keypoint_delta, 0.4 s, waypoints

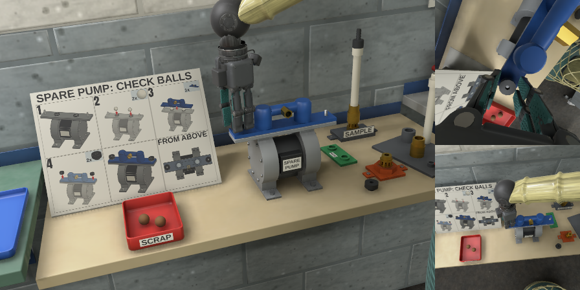R 14 419 958, 1 100 -1, 48 -1 -88, 37. Camera 1406, -3 45 89, 100 8 0

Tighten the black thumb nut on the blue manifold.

R500500499473499470526499534
